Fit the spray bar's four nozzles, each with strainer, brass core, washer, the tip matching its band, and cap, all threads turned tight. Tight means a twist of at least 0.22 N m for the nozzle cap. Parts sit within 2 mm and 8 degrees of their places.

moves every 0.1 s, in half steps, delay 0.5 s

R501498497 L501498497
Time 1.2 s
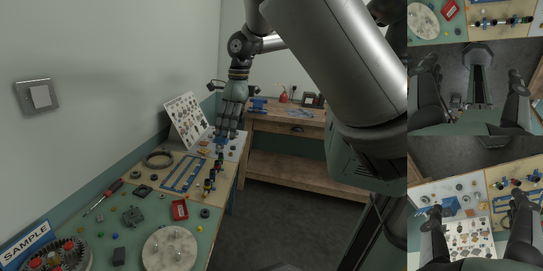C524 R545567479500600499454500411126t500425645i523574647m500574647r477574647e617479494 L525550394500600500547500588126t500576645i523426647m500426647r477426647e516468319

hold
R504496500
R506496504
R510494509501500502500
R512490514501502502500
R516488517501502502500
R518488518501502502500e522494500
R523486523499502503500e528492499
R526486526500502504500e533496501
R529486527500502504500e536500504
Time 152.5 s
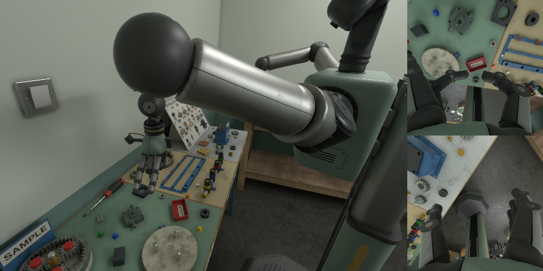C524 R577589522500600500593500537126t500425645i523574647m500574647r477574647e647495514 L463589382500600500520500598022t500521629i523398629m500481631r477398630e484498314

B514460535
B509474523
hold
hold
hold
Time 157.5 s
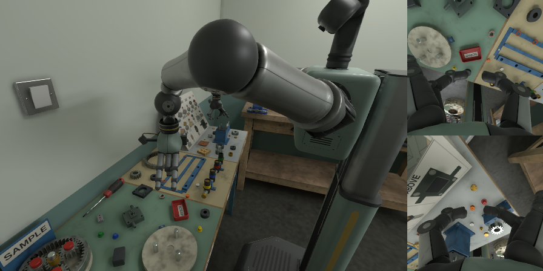C524 R524614580500600500584500555029t500475629i523602629m500522631r477602629e584520538 L473589385500600500502500600022t500521629i523398629m500481631r477398630e506498322

R502514499
R504510498
R504506498
R504502498
hold
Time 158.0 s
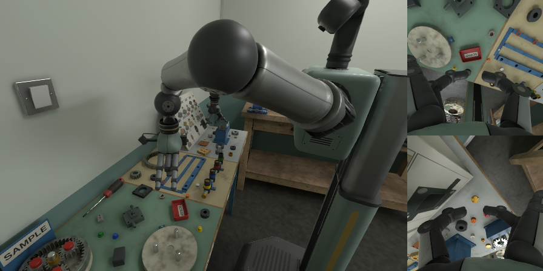C524 R522623582500600500584500555028t500476629i523602630m500522630r477602630e577529534 L473589385500600500502500600022t500521629i523398629m500481631r477398630e506498322

hold
hold
hold
R506498498
hold
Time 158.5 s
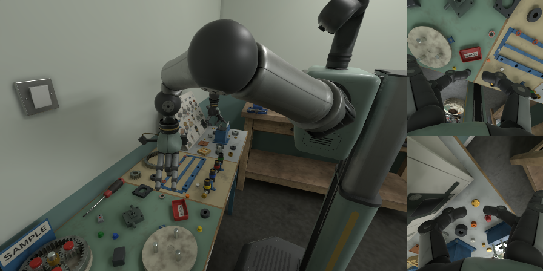C524 R522626582500600500584500555028t500476629i523602630m500522630r477602630e576531533 L473589385500600500502500600022t500521629i523398629m500481631r477398630e506498322

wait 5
R507498497
hold
R506498498
hold
hold
hold
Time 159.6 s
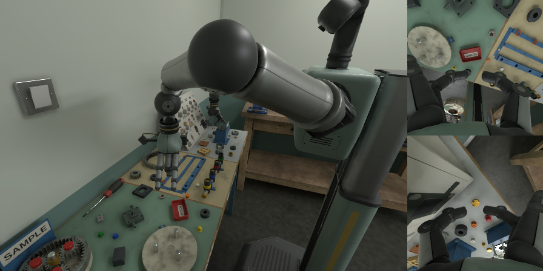C524 R522626582500600500584500555028t500476629i523602630m500522630r477602630e577531533 L473589385500600500502500600022t500521629i523398629m500481631r477398630e506498322

R506502498
R506508498
R506510500
R506510498
R506510498
R506508498
R504508498
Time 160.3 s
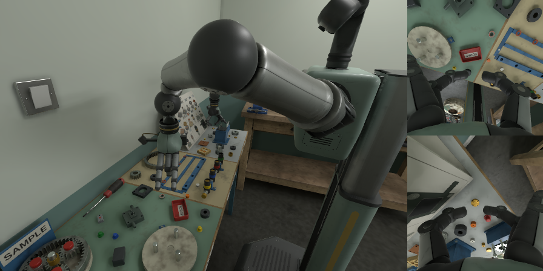C524 R522627582500600500584500555028t500476629i523602630m500522630r477602630e577531533 L473589385500600500502500600022t500521629i523398629m500481631r477398630e506498322

R504508498
hold
R505502496
R505502496
R504504498
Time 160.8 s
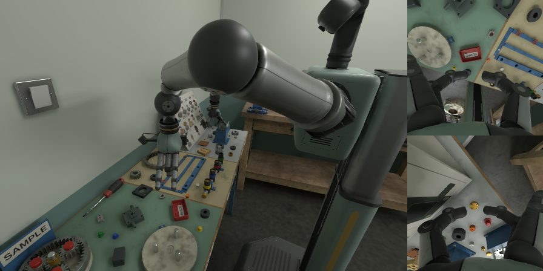C524 R523630582500600500584500555028t500476629i523602630m500522630r477602630e577533533 L473589385500600500502500600022t500521629i523398629m500481631r477398630e506498322

R504502498
R503502497
hold
R505502496
R506502498
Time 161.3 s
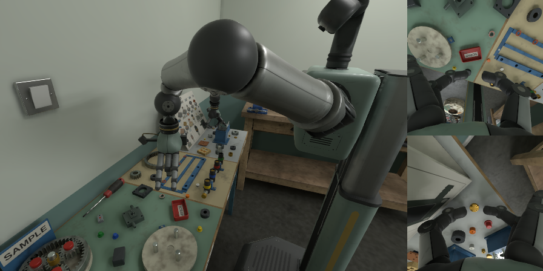C524 R523631582500600500584500555028t500476629i523602630m500522630r477602630e577534533 L473589385500600500502500600022t500521629i523398629m500481631r477398630e506498322

R504502498
R504500498
R503502497
hold
R504498498
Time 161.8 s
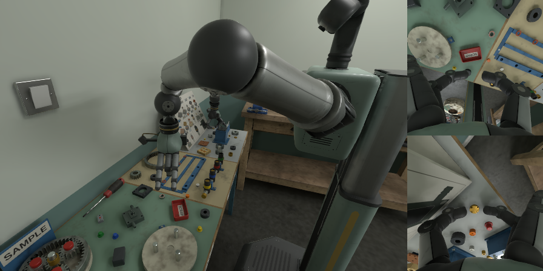C524 R523633582500600500584500555028t500476629i523602630m500522630r477602630e576535532 L473589385500600500502500600022t500521629i523398629m500481631r477398630e506498322

R506498498
hold
hold
hold
hold
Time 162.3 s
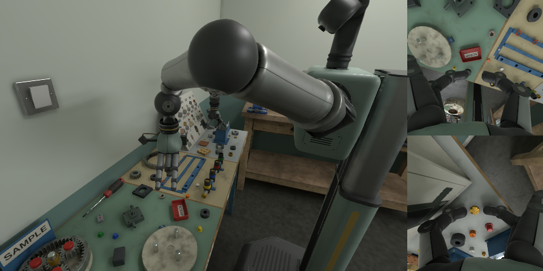C524 R523633582500600500584500555027t500477629i523602630m500522630r477602630e576536532 L474589385500600500502500600022t500521629i523398629m500481631r477398630e506498322

R505498496
R505496496t500499501
R507496495
hold
hold
R506500498
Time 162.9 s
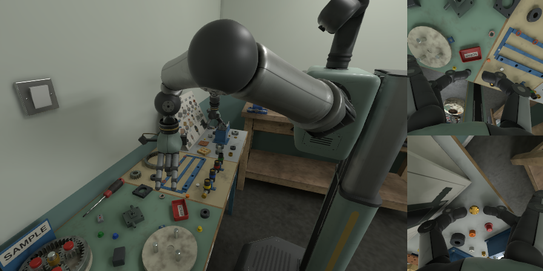C524 R523633582500600500584500555027t500477629i523602630m500522630r477602630e576536532 L474589385500600500502500600022t500521629i523398629m500481631r477398630e506498322

Rt500500499
hold
hold
Rt500504500i500501499m500497500r500501499
Rt500505500m500495500
hold
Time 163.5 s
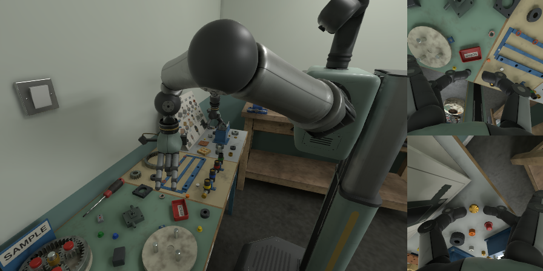C524 R523633582500600500584500555028t500476629i523602630m500522630r477602630e577535533 L473589385500600500502500600022t500521629i523398629m500481631r477398630e506498322

Rt500504500m500495500
Rm500495500
Rt500503500m500495500
Rt500503500m500495500
Rt500501500m500500501
Rt500500499i500500499m500498498r500500499
Ri500498501m500497498r500498501
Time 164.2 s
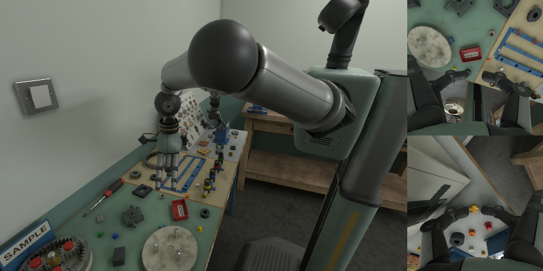C524 R523633582500600500584500555019t500481629i523601631m500517630r477601631e577535533 L473589385500600500502500600022t500521629i523398629m500481631r477398630e506498322

Rt500502499i500497502m500496498r500497502
Ri500499501r500499501
Ri500501500r500501500
hold
hold
R503480497i500498501r500498501
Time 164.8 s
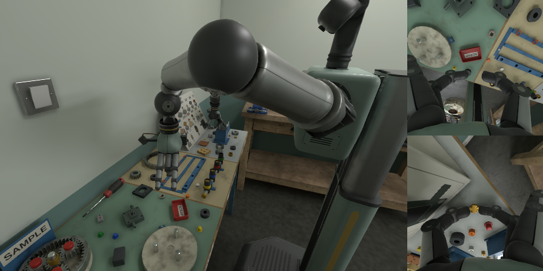C524 R523633582500600500584500555013t500482629i523599633m500513630r477599633e577535533 L473589385500600500502500600022t500521629i523398629m500481631r477398630e506498322

R503456497i500497502r500497502
R505426491i500496503r500496503e511460511
R506404482t500502499i500496502r500496502
R506396467i500497502r500497502
R507398449
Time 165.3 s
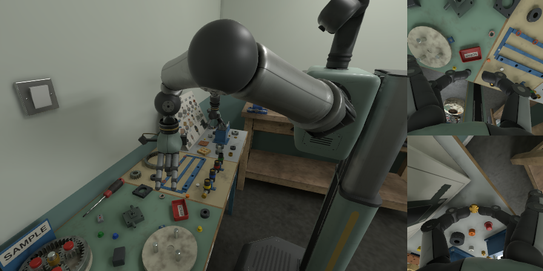C524 R523633582500600500584500555013t500482629i523596635m500513630r477596635e577535533 L474589385500600500502500600022t500521629i523398629m500481631r477398630e506498322

R506406430
R506422415
R505442403500500500500e529448503
R505458392e522444495
R505474386503502501500e515460494
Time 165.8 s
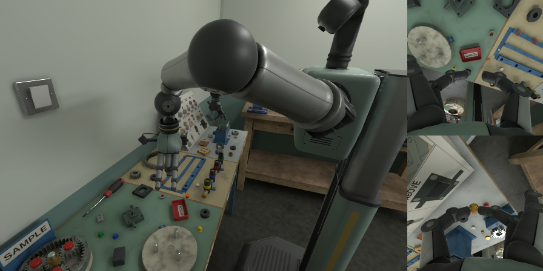C524 R523613578500600500584500555012t500483629i523591638m500512630r477591638e584520538 L474589385500600500502500600022t500521629i523398629m500481631r477398630e506498322

R506486383505504502500e507482497
R505496381506504504500e497484493
R505504381504504505500e484476483
R504510384504504505500e474482478
R504514384506504504500
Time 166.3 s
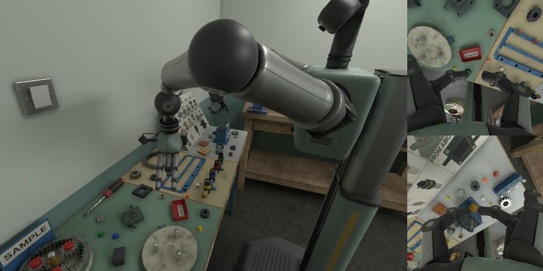C524 R524594555499600501584500555012t500483629i523591638m500512630r477591638e595504541 L474589385500600500502500600022t500521629i523398629m500481631r477398630e506498322

R503518382506504504500
R505518386506504504500
R504516384506504504500e439482447
R505516386506504504500e434476434
R506516383506504504500e430488430
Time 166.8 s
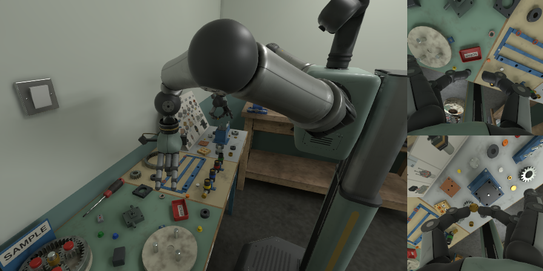C524 R525593523496600507586500552012t500483629i523591638m500512630r477591638e594498538 L474589385500600500502500600022t500521629i523398629m500481631r477398630e506498322

R504518384506506504500e428504426
R502522391506506504500e429510417
R504526399504504505500e439494404
R503532419504502505500e450500417
R502538441503502503500e459520437
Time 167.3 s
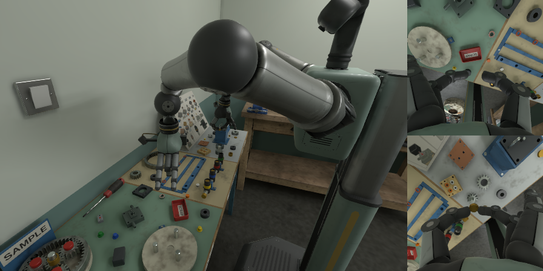C524 R525598491493599514587499548012t500483629i523591638m500512630r477591638e579495526 L473589385500600500502500600022t500521629i523398629m500481631r477398630e506498322

R500536470503502501500
R500524494
R501512502
R503502501
hold
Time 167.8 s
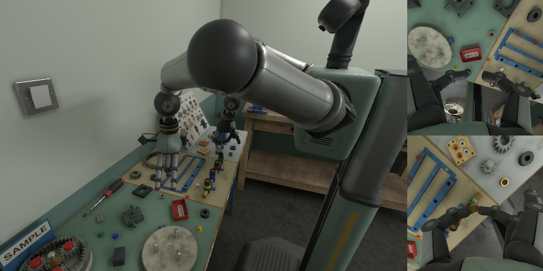C524 R525605462490597520589500545012t500483629i523591638m500512630r477591638e561494502 L473590385500600500502500600022t500521629i523398629m500481631r477398630e506498322

R504498498501500502500
hold
hold
hold
hold
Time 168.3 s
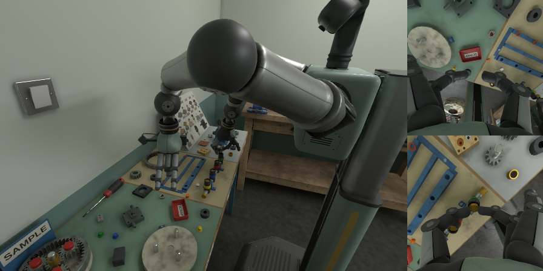C524 R525611459490597522590499544012t500483629i523591638m500512630r477591638e557499497 L473590385500600500502500600022t500521629i523398629m500481631r477398630e506498322

hold
R501498502
R500498504
hold
hold
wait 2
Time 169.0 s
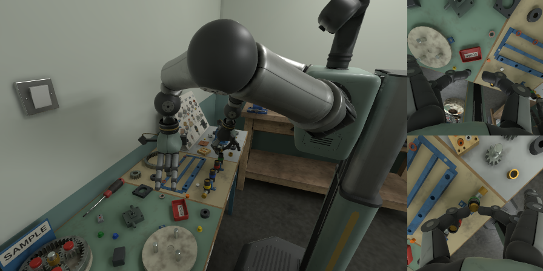C524 R525611458489597522590500544012t500483629i523591638m500512630r477591638e557499497 L473590385500600500502500600022t500521629i523398629m500481631r477398630e506498322

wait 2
R502502499
R504506498
R504508498
R504508498
R504508498
R502508499
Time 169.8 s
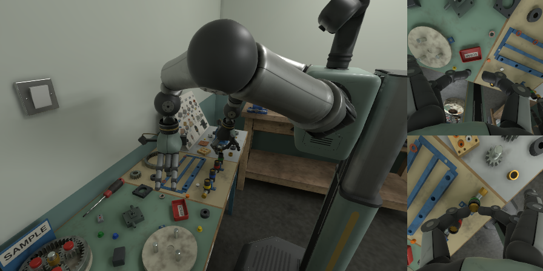C524 R525611459489597522590500544012t500483629i523591638m500512630r477591638e557499497 L473590385500600500502500600022t500521629i523398629m500481631r477398630e506498322

R503506501
R503504501
R504502500
R503502501
R503502501
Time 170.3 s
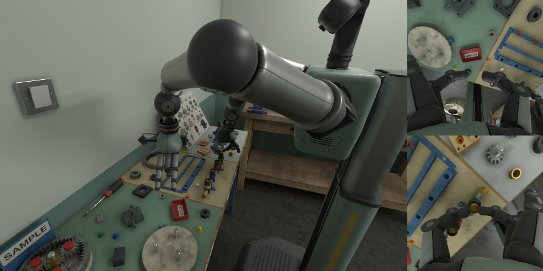C524 R525614458489597522590500544012t500483629i523591638m500512630r477591638e556500496 L473590385500600500502500600022t500521629i523398629m500481631r477398630e506498322

R503498501
hold
hold
hold
hold
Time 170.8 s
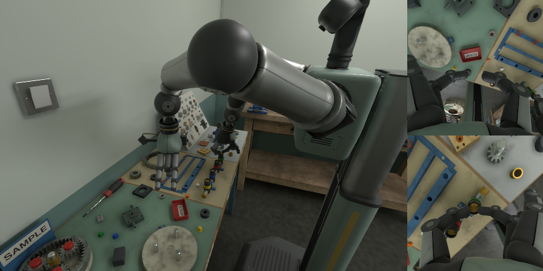C524 R525615458489597522590500544012t500483629i523591638m500512630r477591638e556501496 L473589385500600500502500600022t500521629i523398629m500481631r477398630e506498322

hold
R504498498
R503498497
R505500496
R505500496
hold
Rm500498500
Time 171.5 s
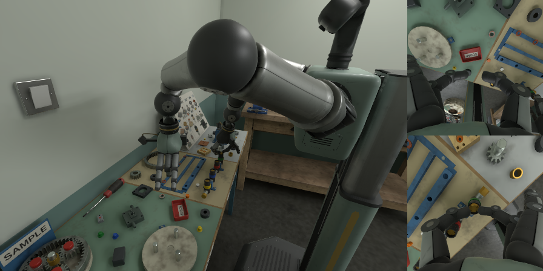C524 R525615458489597522590500544012t500483629i523591638m500512630r477591638e556501496 L473590385500600500502500600022t500521629i523398629m500481631r477398630e506498322

Rt500501500m500499500
Rt500499500m500501500
hold
Rt500498500m500502500
Rt500496500i500504497m500505500r500504497
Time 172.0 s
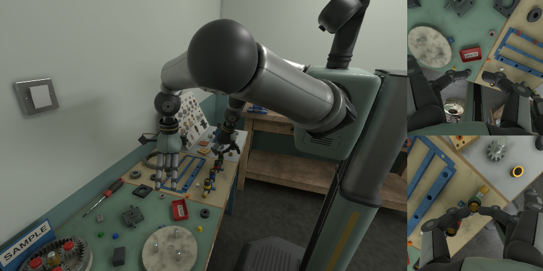C524 R525615457489597522590500544012t500483629i523591638m500512630r477591638e556501496 L473590385500600500502500600022t500521629i523398629m500481631r477398630e506498322

Ri500508494m500506500r500508494
Rt500498500i500509493r500509493
Ri500508494r500508494
Ri500505496r500505496
Ri500503497r500503497
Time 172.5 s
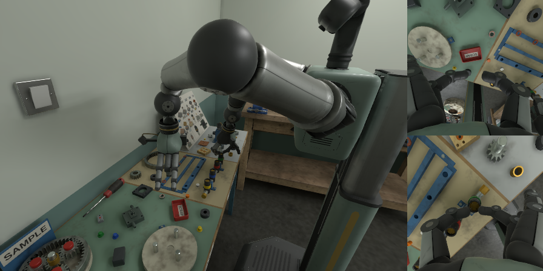C524 R525615457489597522590500544014t500482629i523591638m500514630r477591638e556501496 L473590385500600500502500600022t500521629i523398629m500481631r477398630e506498322

hold
Ri500501499r500501499
hold
hold
R506480498497504499500 L504506520t500503500m500497500
R509462501497512499500 L505514543500502500500
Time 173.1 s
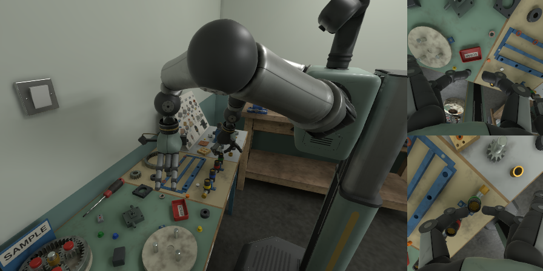C524 R525615457489597522590500544022t500479629i523601630m500519630r477601630e556501496 L473590385500600500502500600022t500521629i523398629m500481631r477398630e506498322

R517460525497532499500 L505524574500506500500
R527466556496554500500e530472542 L506534597500506500500
R537470584494574500500e548464563 L507540612501506502500
R543472603491586499500e560482588 L506542614501506502500
R546474606490588502500e570498601 L505540612501506502500e470534605
R546476606493590503500e580504599 L507540612501508502500
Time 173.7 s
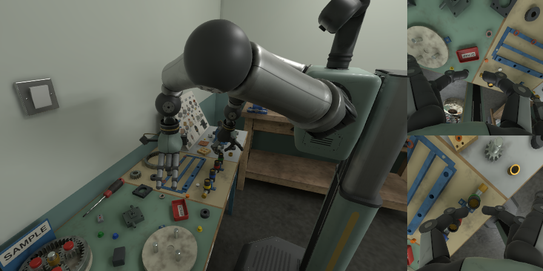C524 R526611457491597521592500540022t500479629i523602629m500519630r477602629e557499497 L474591389501600500503500600025t500522629i523398629m500479631r477398630e504497326

R545476605493590503500e588508591 L508542609502508499500
R544476605493590505500e595510584 L507540610503506501500
R547476608494592507500 L506542614501506502500
R546476606497590508500 L506542614501508502500
R547474608497590508500 L506542614503508501500
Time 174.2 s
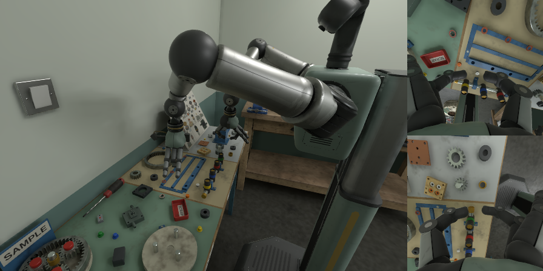C524 R535603480504599516596500472022t500479629i523602629m500519630r477602629e571494517 L474602419500600499509501600028t500524629i523398629m500478631r477398630e494500354

R546474606499590507500 L505540606503506501500
R546476600500588506500e597514531 L504534589501504502500
R544476596503586507500e589502517 L505528574
R536478581503572507500e570498508 L503518549
R526482563502556506500e547504504 L500510526
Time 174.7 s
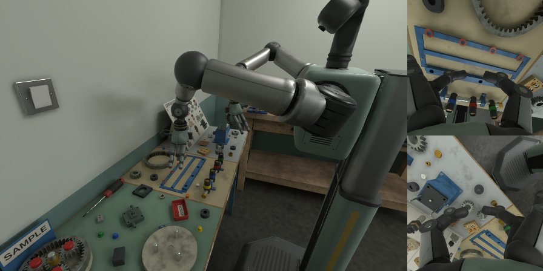C524 R547597509508600504542500409022t500479629i523602629m500519630r477602629e600497540 L476615450500600499516501599028t500524629i523398629m500478631r477398630e494509385

R518486544503540503500 L499504509
R513492525503526501500 L498500501
R506496510502512499500
hold
hold
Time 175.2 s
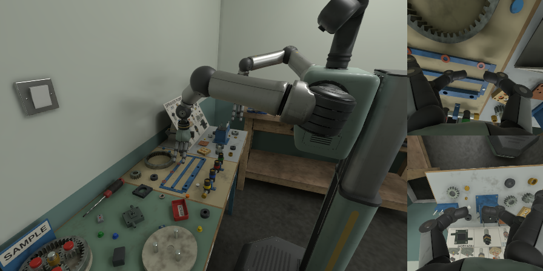C524 R559591536501600498464499407022t500479629i523602629m500519630r477602629e627500549 L477623473500600499519501598028t500524629i523398629m500478631r477398630e502520409

hold
hold
hold
R500496494 L502498495
R499496492 L501498493
